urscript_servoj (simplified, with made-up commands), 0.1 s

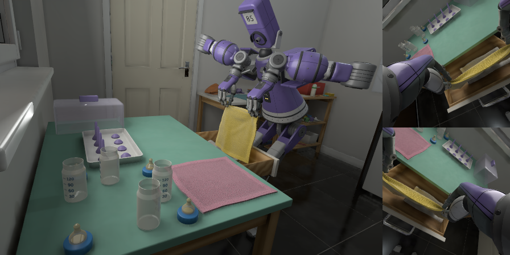R joints 139 6 -100 116 -102 83 -69, 388 93 927, -21 -1 -98, 98 1 -21, 1, tips 17 42 122, 21 59 125, 4 58 125, -13 53 122. L joints 104 87 -66 138 74 -79 53, 386 284 927, -21 0 -98, -98 -1 21, 0, tips 17 -42 123, 25 -59 126, 4 -56 125, -12 -51 122. Torso joints 356. Base. Camera 1076 985 1142, -46 -84 -30, -89 46 7
right: servoj([2.4269, 0.1113, -1.7515, 2.0290, -1.7777, 1.4554, -1.2096])
right: rq_move(251)
right: set_thumb([0.017, 0.042, 0.122])
right: set_index([0.021, 0.059, 0.125])
right: set_middle([0.004, 0.058, 0.125])
right: set_ring([-0.013, 0.053, 0.122])
left: servoj([1.8070, 1.5249, -1.1603, 2.4169, 1.2863, -1.3781, 0.9268])
left: rq_move(255)
left: set_thumb([0.017, -0.042, 0.123])
left: set_index([0.025, -0.059, 0.126])
left: set_middle([0.004, -0.056, 0.125])
left: set_ring([-0.012, -0.051, 0.122])
set_torso([0.356])
set_base([0.000, 0.000, 0.0000])

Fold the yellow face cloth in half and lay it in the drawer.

right: servoj([2.4057, 0.1037, -1.7734, 2.0440, -1.8089, 1.4475, -1.1808])
right: rq_move(255)
right: set_thumb([0.019, 0.066, 0.110])
right: set_index([0.020, 0.042, 0.118])
right: set_middle([0.004, 0.049, 0.121])
left: servoj([1.7741, 1.5399, -1.1822, 2.4337, 1.2458, -1.3404, 0.9416])
left: set_thumb([0.019, -0.068, 0.110])
left: set_index([0.020, -0.040, 0.118])
left: set_middle([0.005, -0.048, 0.121])
set_base([0.000, 0.000, -0.0002])
